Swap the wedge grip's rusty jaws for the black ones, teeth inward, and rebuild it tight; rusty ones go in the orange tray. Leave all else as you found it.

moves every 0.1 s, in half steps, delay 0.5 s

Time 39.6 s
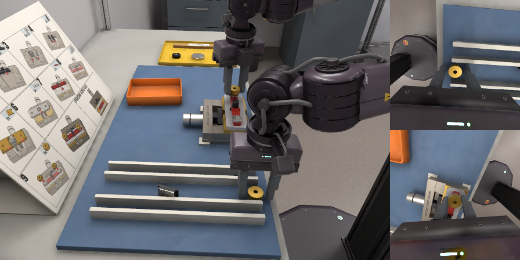C535 R528591419500600500594500535027e609528454 L532606347500600500400500505042e617528338

R502496501500392500500
R502496501499386502500
R502496501499386502500
R502496501499386502500
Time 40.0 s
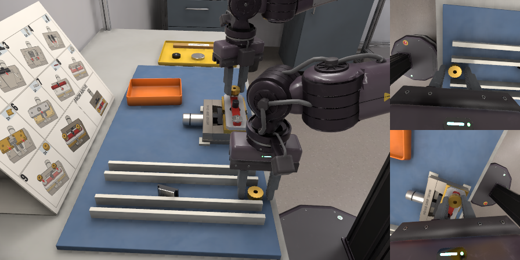C535 R528591419500600500589500545027e610528454 L532606347500600500400500505042e617528338

R502496501499386502500
R502496501499386502500
R502496501499386502500
R502496501499386502500
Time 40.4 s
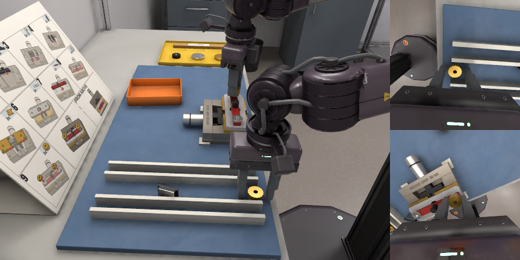C535 R528591419500600500519500598027e610529457 L532606347500600500400500505042e617528338

R502496501499384502500
R502496501499384502500
R502496501499386502500
R502496501499386502500
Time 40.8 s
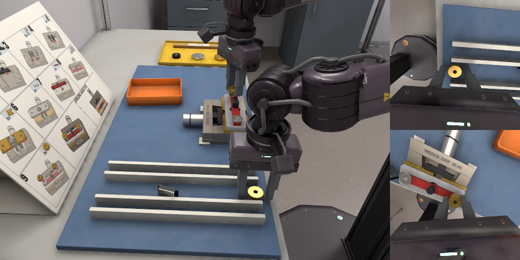C535 R528591419500600500445500583027e609529457 L532606347500600500400500505042e617528338

R502496501499386502500
R502496501499386502500
R502496501499384502500e462492512
R502496501499384502500e482496507
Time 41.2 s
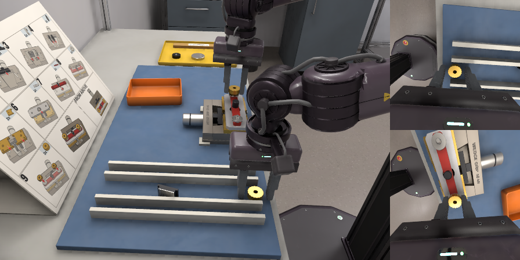C535 R528591419500600500400500497027e604528458 L532606347500600500400500505042e617528338

R502496501499386502500e497498503
R502496501499386502500e497498503
R502496501499384502500e497500501
R502496501499384502500e497500501
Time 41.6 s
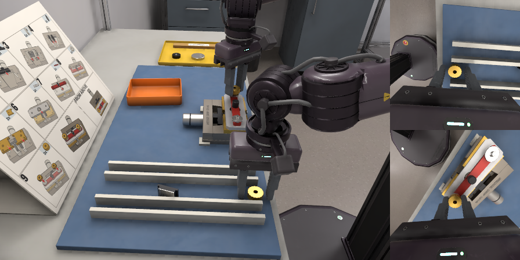C535 R528591419500600500431500428027e599527459 L532606347500600500400500505042e617528338

R502496501499388502500e492498503
R502496501500400500500e487496505
R502496501500420500511
R504496502500454500500
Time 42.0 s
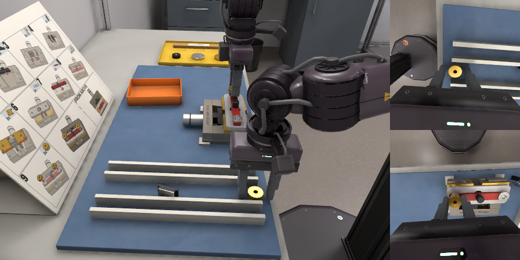C535 R528591419500600500524500403027e596526460 L532606347500600500400500505042e617529338

hold
R504496502500498500500
hold
R502500501
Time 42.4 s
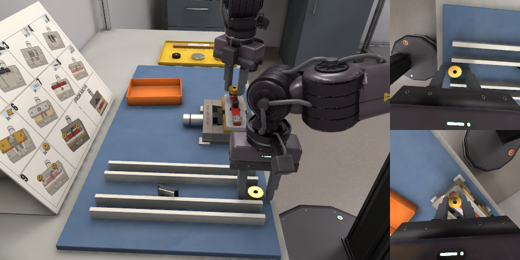C535 R528591419500600500586500450027e594525462 L532606347500600500400500505042e617528338

R502500501500504500500
R501500503500520500500
R502500501498544499500
R502498501499576502500e533510484
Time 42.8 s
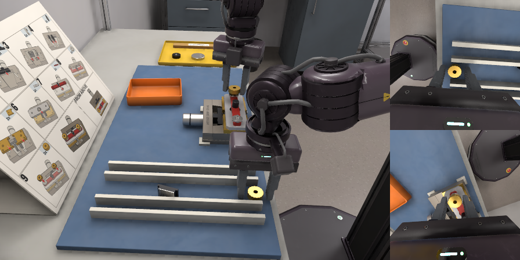C535 R528590419500600500592500462038e593525462 L532606347500600500400500505042e617528338

R503498499500602500500
R504498502500612500500
R502498501500614500500
R501500503500616500500
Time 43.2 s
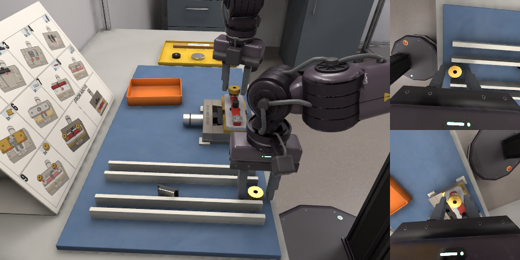C535 R528591419500600500587500451038e595526461 L532606347500600500400500505042e617528338

R501498503501614503500
R502498501501614503500
R504500502500614500500
R502498501500614500500
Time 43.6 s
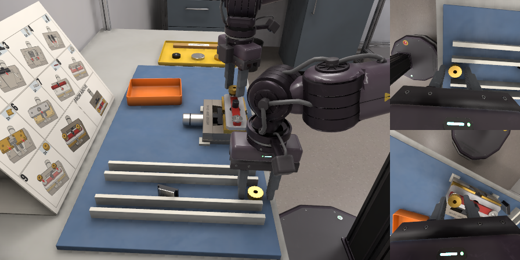C535 R528590419500600500528500404038e603528457 L532606347500600500400500505042e617529338

R502498501500614500500
R501500503500614500500
R501500503500614500500
R502498501500614500500
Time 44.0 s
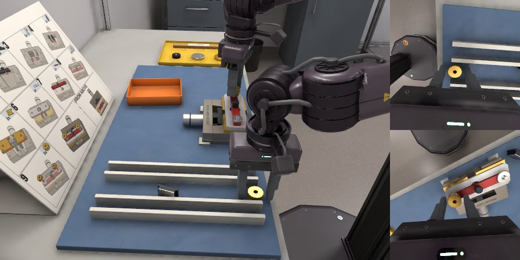C535 R528591419500600500442500419038e608529457 L532606347500600500400500505042e617529338

R502498501500614500500
R502498501500614500500
R502498501500614500500
R502498501500614500500
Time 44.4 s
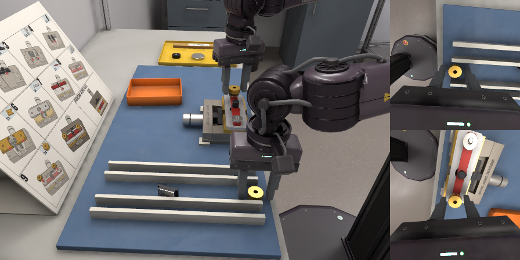C535 R528591419500600500400500494038e610529457 L532606347500600500400500505042e617529338

R502500501500614500500e484496480
R502500501500614500500
R501498503500614500500
R501498503500614500500
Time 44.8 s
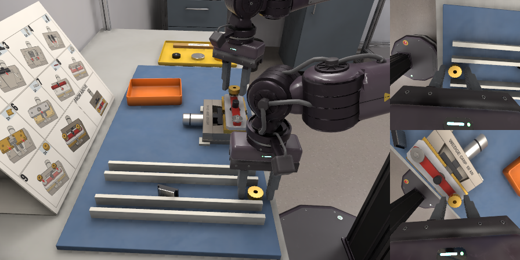C535 R528590419500600499433500574038e610529455 L532606347500600500400500505042e617529338

R503498503501614498500
R504498502501614498500e485494483
R502500501500614500500e495498496
R501500503500614500500e498500499
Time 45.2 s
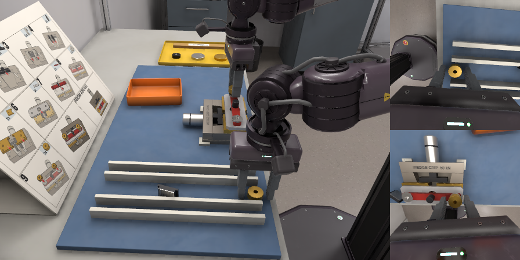C535 R528591419500600499515501599038e608528451 L532606347500600500400500505042e617529338

R503498503500616500500e498500499
R501498503500616500500e500500500
R502498501500616500500e499500497
R504498502500614500500e499500497
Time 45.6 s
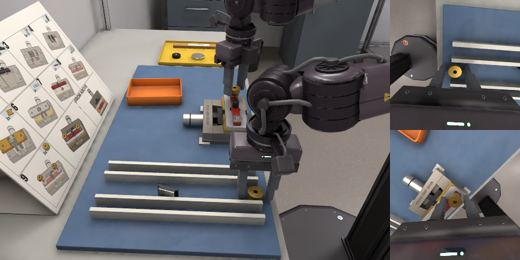C535 R528590419500600500587500550038e605527448 L532606347500600500400500505042e617528338

R502498501499610502500e500500496
R501500503499586502500e499500497
R502498501500556500462
R504498502500528500500e497498501
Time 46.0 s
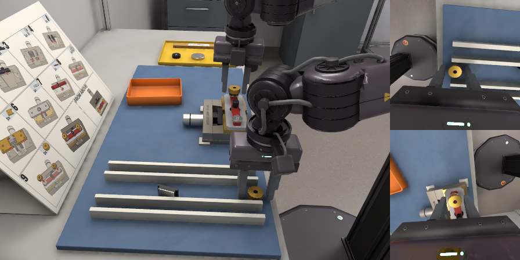C535 R528591419500600500593500464038e605527448 L532606347500600500400500505042e617528338

R502498501500508500500
hold
hold
hold
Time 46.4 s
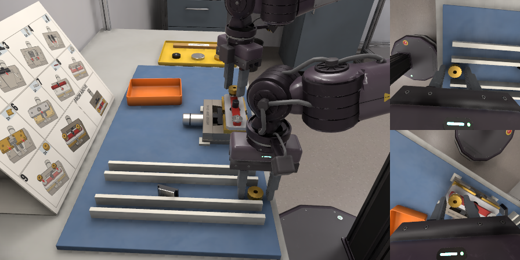C535 R528591419500600500545500411038e605527448 L532606347500600500400500505042e617529338

hold
hold
hold
L501498503
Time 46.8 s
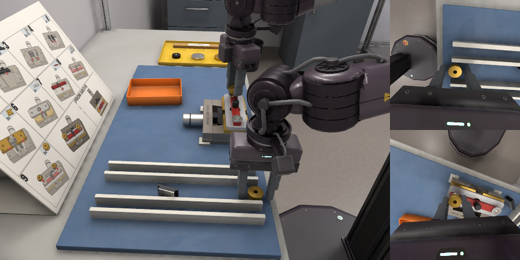C535 R528591419500600500538500408027e605527448 L532606347500600500400500505042e617528338

L500498504
R503496503
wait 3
R503496503500480500500
R504496502500456500500
R503496503500424500500
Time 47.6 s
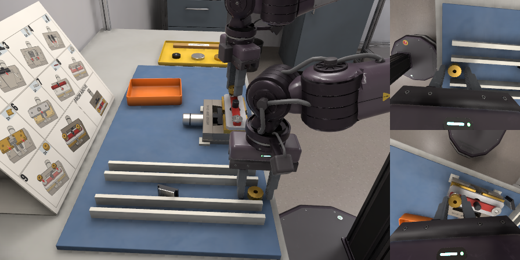C535 R528591419500600500538500408027e605527448 L531606347500600500400500505042e617528338

R503496503500396500500
R503496503500386500500
R503496503500384500500
R503496503500384500500
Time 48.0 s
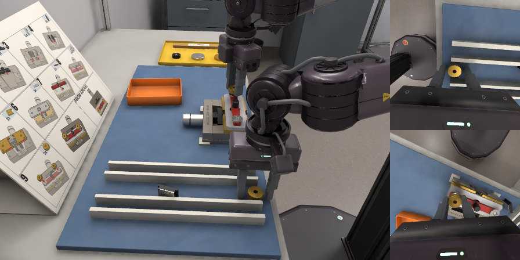C535 R528591419500600500548500412027e606527449 L532606347500600500400500505042e617528338

R503496503500384500500
R504496502500384500500
R504496502500382500500
R504496502500382500500
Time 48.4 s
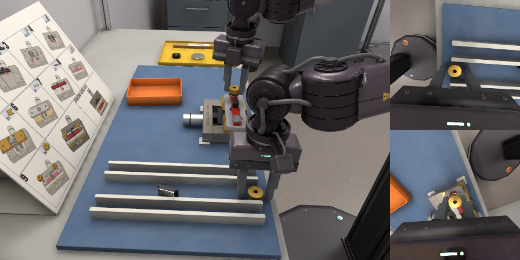C535 R528590419500600500598500482027e609528454 L532606347500600500400500505042e617528338

R504496502502384501500
R504496502502384501500
R504496502500384500500
R504496502500386500500
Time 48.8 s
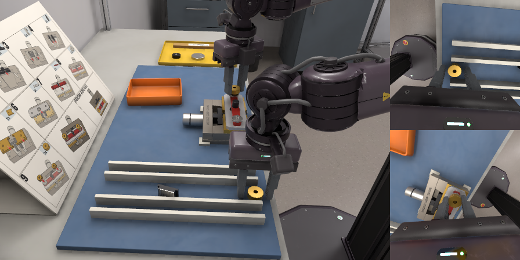C535 R528590419500600500576500566027e611529456 L531606347500600500400500505042e617528338

R504496502499386502500
R504496502499384502500
R504496502502384501500
R504496502502386501500e467494501
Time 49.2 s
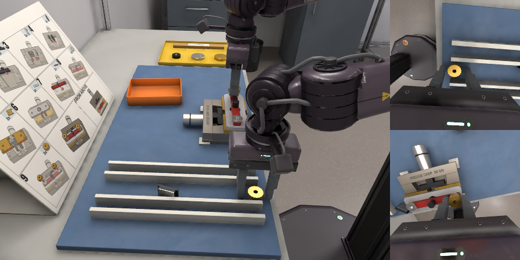C535 R528590419500600500495500600027e610529457 L531606347500600500400500505042e617528338

R504496502502386501500
R504496502501386503500
R504496502499386502500
R504496502499384502500
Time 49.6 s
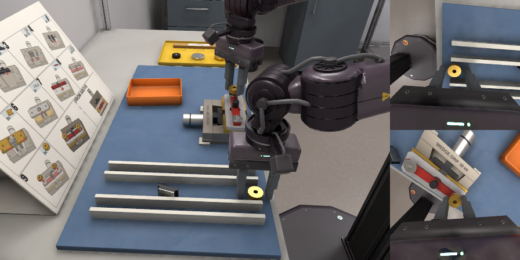C535 R528590419500600500426500567027e608529457 L531606347500600500400500505042e617528338

R504496502501384503500e478496506
R504496502499386502500e495500502
R504496502499386502500e497498501
R504496502499386502500e502500501
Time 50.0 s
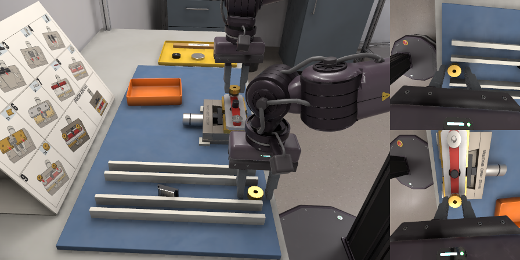C535 R528590419500600500403500474027e600527459 L531606347500600500400500505042e617528338

R504496502499386502500e500500500
R504496502499386502500e497500501
R504496502500384500500e498498499
R504496502500384500500e498498499
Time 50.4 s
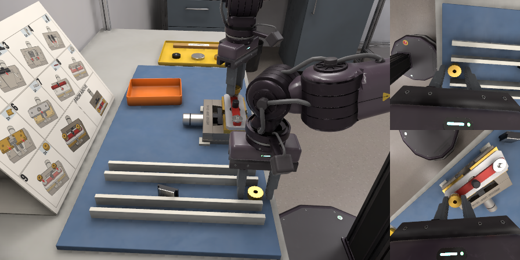C535 R528590419500600500460500409027e597526459 L532606347500600500400500505042e617528338

R504496502500390500500e488496503
R504496502500416500500
R504496502500444500511
R504496502500472500500
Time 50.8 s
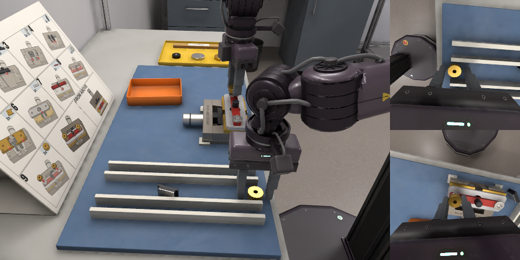C535 R528590419500600500546500411027e597526460 L532606347500600500400500505042e617528338

L504498502
hold
hold
hold
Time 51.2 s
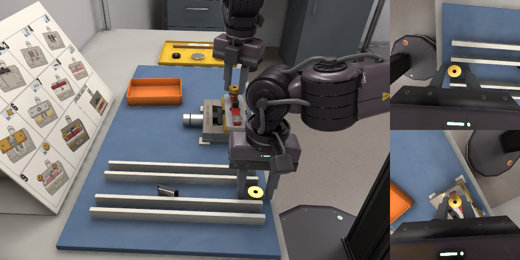C535 R528590419500600500591500458027e594525461 L531606347500600500400500505042e617528338

R501500503500504500500
R499500502500520500500
R501500503500542500500
R503498499499576502500e532512485
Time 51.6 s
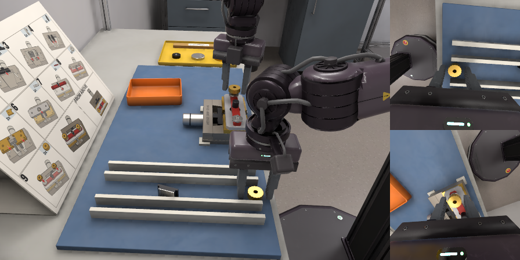C535 R528590419500600500592500462038e594525461 L532606347500600500400500505042e617528338

R502498501499604502500
R504498502500612500500
R502498501500614500500
R502500501500616500500
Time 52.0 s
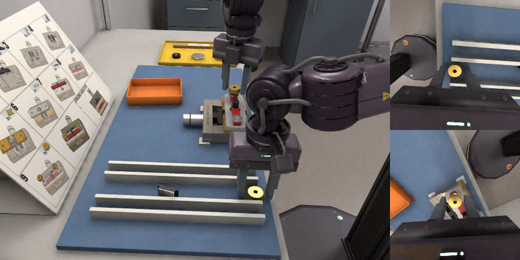C535 R528590419500600500585500447038e595526460 L531606347500600500400500505042e617528338

R502498501499614502500
R502498501499614502500
R503498503500614500500
R501498503500614500500
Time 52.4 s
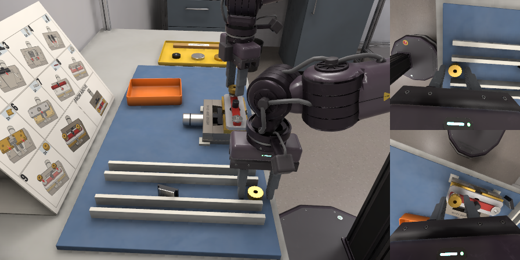C535 R528590419500600500517500401038e603528457 L532606347500600500400500505042e617529338

R502500501500614500500
R502500501500614500500
R502498501500614500500
R501498503500614500500
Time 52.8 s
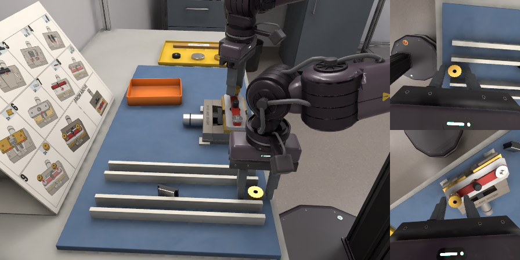C535 R528590419500600500442500419038e607529457 L532606347500600500400500505042e617529338

R504500502500614500500
R502500501500614500500
R502498501500614500500
R502498501500616500500
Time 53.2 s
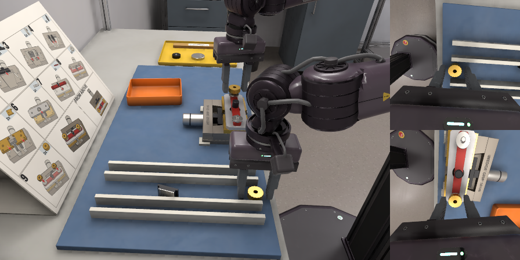C535 R528590419500600499400500505038e611529457 L532606347500600500400500505042e617529338

R502500501500616500500
R502498501500614500500e482496477
R501498503500614500500
R501498503500614500500
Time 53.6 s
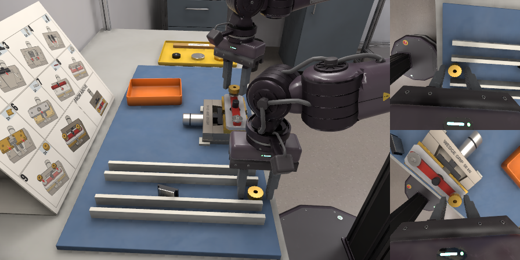C535 R528590419500600500441500581038e611529456 L532606347500600500400500505042e617529338

R502500501500614500500
R502498501500614500500e484494476
R501498503500614500500e491496490
R501498503500614500500e495498496
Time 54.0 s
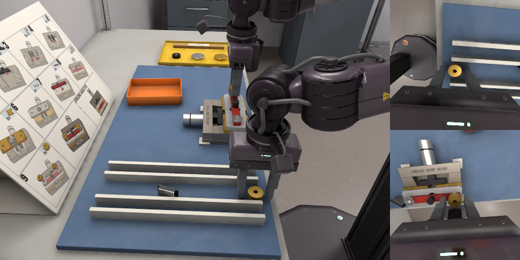C535 R528590419499600500527500596038e608528452 L532606347500600500400500505042e617529338

R503498503498614499500e496500498
R504498502498616499500e500500500
R502498501500616500500e498500499
R502498501500614500500e498500499
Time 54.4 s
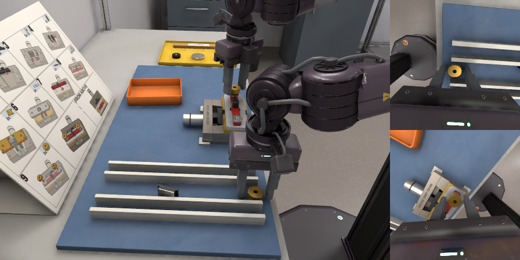C535 R528590419500600500587500550038e605527448 L532606347500600500400500505042e617529338

R502500501500610500500e498500499
R501500503500586500500
R501498503499558502462e500500496
R502498501499528502500
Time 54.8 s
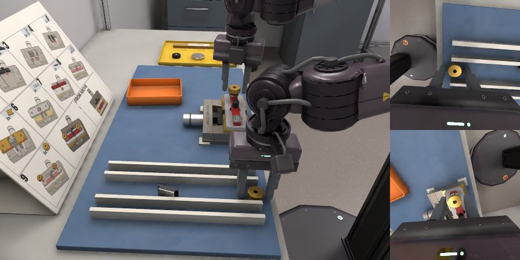C535 R528590419500600500589500454038e605527448 L532606347500600500400500505042e617528338

R503498503500508500500
hold
hold
hold
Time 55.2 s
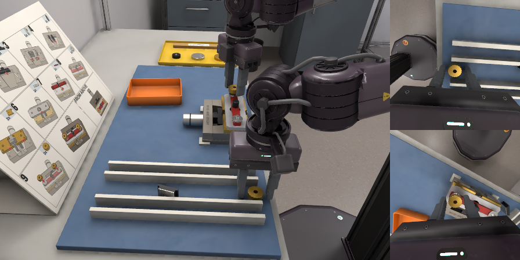C535 R528590419500600500545500411038e605527447 L532606347500600500400500505042e617528338

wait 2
R501498503500480500500
R501498503500454500500
R501498503500422500500
R501498503500396500500
R501498503502386501500
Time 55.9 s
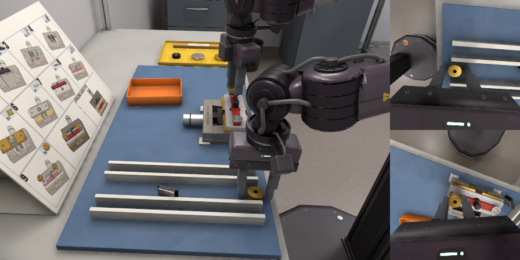C535 R528590419500600500538500407027e605527448 L532606347500600500400500505042e617529338

R501498503502384501500
R502498501500384500500
R504498502500384500500
R504498502502384501500
